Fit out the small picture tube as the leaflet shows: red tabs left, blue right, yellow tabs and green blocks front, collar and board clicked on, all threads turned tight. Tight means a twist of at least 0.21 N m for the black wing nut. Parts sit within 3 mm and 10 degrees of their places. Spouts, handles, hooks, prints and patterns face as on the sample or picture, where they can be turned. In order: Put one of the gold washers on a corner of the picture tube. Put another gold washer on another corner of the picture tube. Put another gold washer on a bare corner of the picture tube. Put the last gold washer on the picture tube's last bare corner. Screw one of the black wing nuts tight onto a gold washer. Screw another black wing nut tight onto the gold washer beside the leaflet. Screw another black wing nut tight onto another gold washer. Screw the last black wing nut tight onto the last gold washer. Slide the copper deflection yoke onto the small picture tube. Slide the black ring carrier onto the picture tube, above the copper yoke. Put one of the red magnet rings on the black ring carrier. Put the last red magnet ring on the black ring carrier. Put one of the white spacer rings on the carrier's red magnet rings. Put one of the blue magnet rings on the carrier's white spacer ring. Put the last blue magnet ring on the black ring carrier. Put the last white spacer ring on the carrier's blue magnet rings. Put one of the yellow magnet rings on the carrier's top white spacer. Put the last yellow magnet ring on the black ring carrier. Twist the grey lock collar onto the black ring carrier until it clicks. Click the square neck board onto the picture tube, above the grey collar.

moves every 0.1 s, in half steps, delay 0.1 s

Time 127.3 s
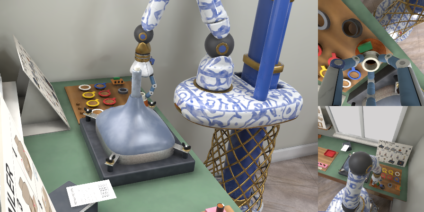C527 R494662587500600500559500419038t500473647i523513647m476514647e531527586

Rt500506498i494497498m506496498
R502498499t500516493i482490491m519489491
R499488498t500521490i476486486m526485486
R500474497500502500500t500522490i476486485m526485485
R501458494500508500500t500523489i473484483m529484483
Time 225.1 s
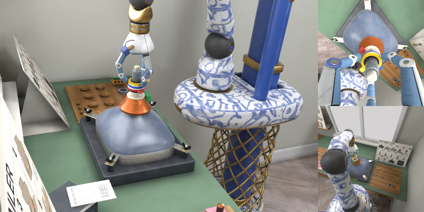C527 R492611515500600500438500579058t500464646i532519647m468519647e547524568

R498418510500498500500t500502500i498499500m502499500
R496424521500496500500t500504499i495497499m505497499
R494442533500496500500t500502500i498499500m502499500
R489470553500496500500t500502499i497498499m503498499
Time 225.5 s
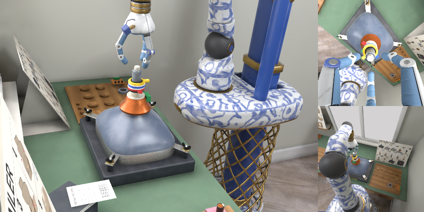C527 R491596518500600500437500578054t500465646i530518646m470518646e551522573

R485496571500496500500t500500501i501500501m499500501
R485522587502496499500
R483542593502496499500
R483552596502496499500
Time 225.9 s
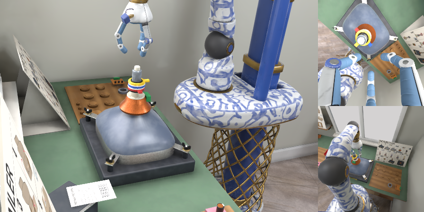C527 R489597534500600500435500576055t500465647i531517647m469517647e554521580

R483556593500496500500
R484560592501496502500
R484562592501496502500
R484562592
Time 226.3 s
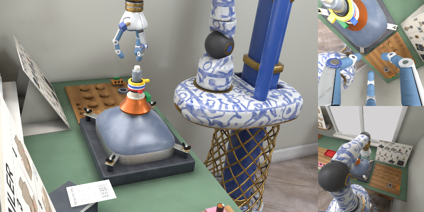C527 R485609554500600500432500574055t500465647i531517647m469517647e555521583

R483562591501496502500
R484562588
R485564589502496499500
R483566591502496499500
